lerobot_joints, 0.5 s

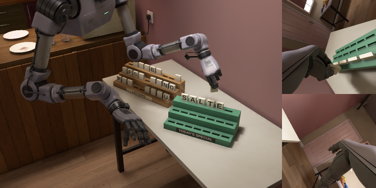R joints -22 16 126 144 50 -150, 422 -326 214, 38 -48 -79, 86 -13 49, 96, tips 15 -12 123, 26 105 124, 5 106 125, -16 106 122, -40 102 103. L joints 14 -3 100 19 -78 -69, 563 211 213, 36 22 -91, -47 88 3, 7, tips 15 -36 124, 21 -59 125, 5 -58 125, -12 -43 56, -28 -40 51. Torso joints 645. Base. Camera 876 -1097 965, -41 75 -52, 89 46 -4
{"right_j1.pos": -22.1, "right_j2.pos": 15.6, "right_j3.pos": 125.9, "right_j4.pos": 144.4, "right_j5.pos": 49.8, "right_j6.pos": -149.8, "right_grip.pos": 100, "right_thumb_x.pos": 15.0, "right_thumb_y.pos": -12.1, "right_thumb_z.pos": 123.1, "right_index_x.pos": 25.9, "right_index_y.pos": 105.4, "right_index_z.pos": 124.4, "right_middle_x.pos": 5.0, "right_middle_y.pos": 106.3, "right_middle_z.pos": 125.3, "right_ring_x.pos": -16.1, "right_ring_y.pos": 106.2, "right_ring_z.pos": 121.7, "right_little_x.pos": -39.7, "right_little_y.pos": 102.0, "right_little_z.pos": 103.2, "left_j1.pos": 14.1, "left_j2.pos": -2.8, "left_j3.pos": 100.0, "left_j4.pos": 18.6, "left_j5.pos": -77.7, "left_j6.pos": -69.1, "left_grip.pos": 8, "left_thumb_x.pos": 15.2, "left_thumb_y.pos": -36.1, "left_thumb_z.pos": 124.4, "left_index_x.pos": 21.5, "left_index_y.pos": -58.7, "left_index_z.pos": 125.4, "left_middle_x.pos": 5.0, "left_middle_y.pos": -58.4, "left_middle_z.pos": 125.3, "left_ring_x.pos": -11.8, "left_ring_y.pos": -42.7, "left_ring_z.pos": 56.1, "left_little_x.pos": -27.6, "left_little_y.pos": -39.5, "left_little_z.pos": 50.8, "t1.pos": 645.4, "forward.pos": 0.0, "left.pos": 0.0, "turn_left.pos": 0.0}

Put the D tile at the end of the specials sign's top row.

{"right_j1.pos": -22.1, "right_j2.pos": 15.7, "right_j3.pos": 125.9, "right_j4.pos": 144.5, "right_j5.pos": 49.8, "right_j6.pos": -149.8, "right_grip.pos": 100, "right_thumb_x.pos": 15.0, "right_thumb_y.pos": -12.0, "right_thumb_z.pos": 123.1, "right_index_x.pos": 25.9, "right_index_y.pos": 105.4, "right_index_z.pos": 124.4, "right_middle_x.pos": 5.0, "right_middle_y.pos": 106.3, "right_middle_z.pos": 125.3, "right_ring_x.pos": -16.1, "right_ring_y.pos": 106.2, "right_ring_z.pos": 121.8, "right_little_x.pos": -39.7, "right_little_y.pos": 102.0, "right_little_z.pos": 103.2, "left_j1.pos": 30.9, "left_j2.pos": -7.0, "left_j3.pos": 70.4, "left_j4.pos": 16.8, "left_j5.pos": -76.8, "left_j6.pos": -104.5, "left_grip.pos": 0, "left_thumb_x.pos": 16.6, "left_thumb_y.pos": -47.1, "left_thumb_z.pos": 120.8, "left_index_x.pos": 21.4, "left_index_y.pos": -53.3, "left_index_z.pos": 123.4, "left_middle_x.pos": 5.0, "left_middle_y.pos": -53.5, "left_middle_z.pos": 123.2, "left_ring_x.pos": -11.6, "left_ring_y.pos": -42.7, "left_ring_z.pos": 56.0, "left_little_x.pos": -27.4, "left_little_y.pos": -39.6, "left_little_z.pos": 50.7, "t1.pos": 645.4, "forward.pos": 0.0, "left.pos": 0.0, "turn_left.pos": 0.0}
